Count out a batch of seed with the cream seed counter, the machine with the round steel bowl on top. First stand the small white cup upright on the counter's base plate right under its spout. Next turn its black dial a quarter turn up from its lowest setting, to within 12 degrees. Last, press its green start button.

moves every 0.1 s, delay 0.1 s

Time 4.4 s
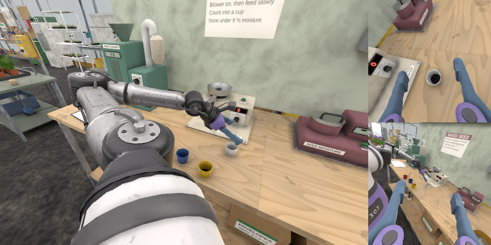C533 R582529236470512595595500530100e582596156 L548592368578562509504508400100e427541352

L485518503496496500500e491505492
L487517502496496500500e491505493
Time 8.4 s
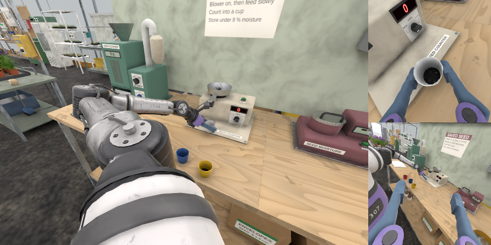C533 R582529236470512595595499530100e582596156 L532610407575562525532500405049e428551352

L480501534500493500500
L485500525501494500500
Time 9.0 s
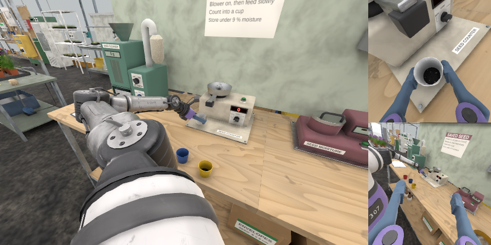C533 R582529236470512595595499530100e582596156 L523609424571561534543500410049e428553352

hold
hold
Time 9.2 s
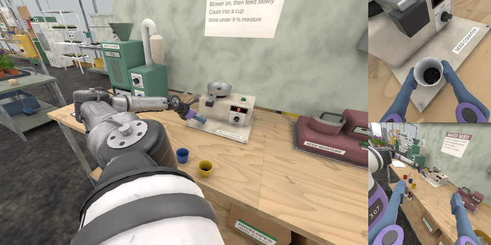C533 R582529236470512595595499530100e582596156 L523609424571561534543500410049e428553352

hold
L506502503
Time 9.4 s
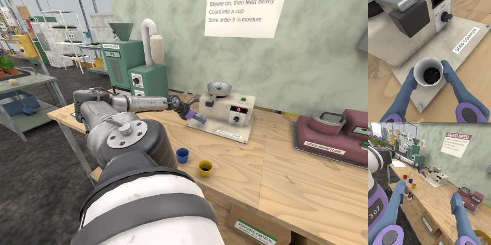C533 R582529236470512595595499530100e582596156 L523609424571561534543500410049e428553352

L513504506
L521506510
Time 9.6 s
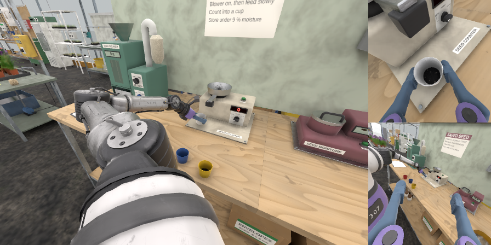C533 R582529236470512595595499530100e583596156 L524610424571561534543500410049e429553353

L523508512
L519509509
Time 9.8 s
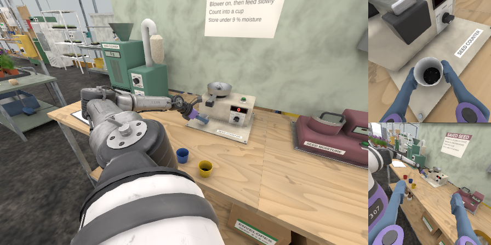C533 R582529236470512595595499530100e582596156 L530611427571561534543500410049e435552358

L513508506
L507507503
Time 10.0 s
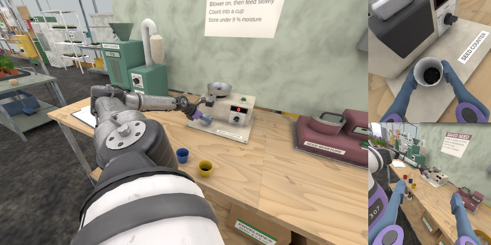C533 R582529236470512595595499530100e582596156 L533613428571561534543500410049e437552359

L503506502500500500527
hold
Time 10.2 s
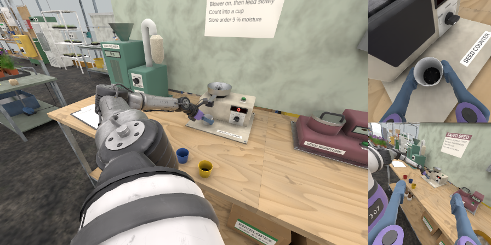C533 R582529236470512595595499530100e582596156 L534615429571561534543500410049e439552360

L500501500
hold
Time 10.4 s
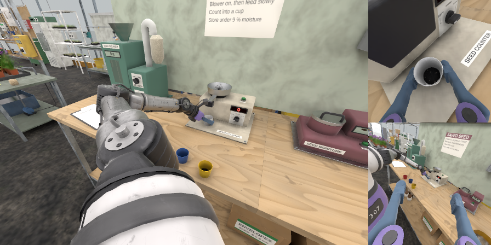C533 R582529236470512595595499530100e582596156 L535615429571561534543500410049e440552360

hold
hold
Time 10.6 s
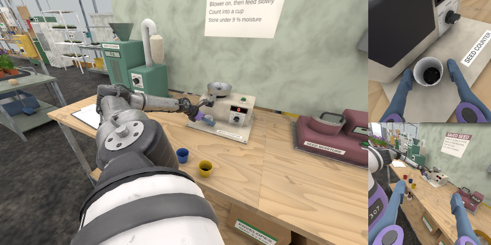C533 R582529236470512595595499530100e582596156 L535616429571561534543500410076e440552360

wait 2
L493494496e491503494
L484487493
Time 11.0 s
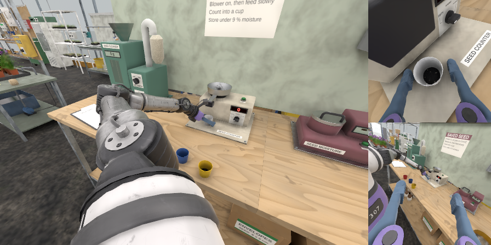C533 R582529236470512595595499530100e582596156 L535615429571561534543500410076e440552360

L476480489498498498500
L473477486497495495497
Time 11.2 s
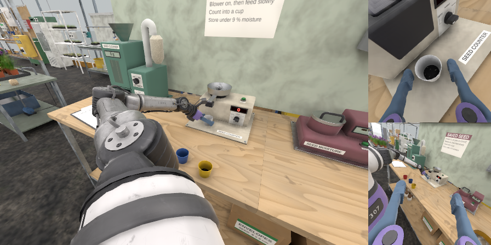C533 R582530236470512595595499530100e582596156 L531613428571561534543500410076e436553358

L481479485495493491500
L492484487493491488493
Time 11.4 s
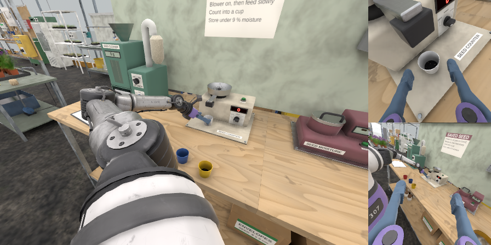C533 R582530236470512595595499530100e582596156 L524607424572559536548495412076e427552351

L503490489492490487500
L511495490492489487488
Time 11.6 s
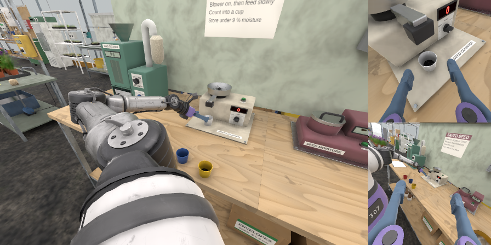C533 R582530236470512595595499530100e582596156 L523604422575555537552488415076e425552349

L514497490493489488500
L515497490493489488483
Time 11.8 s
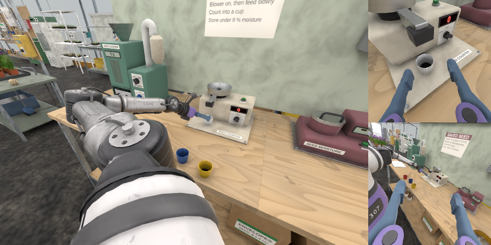C533 R582530236470512595595499530100e582596156 L525603420576550541557477421076e424550349

L515496491493490488500
L515498491493491489495
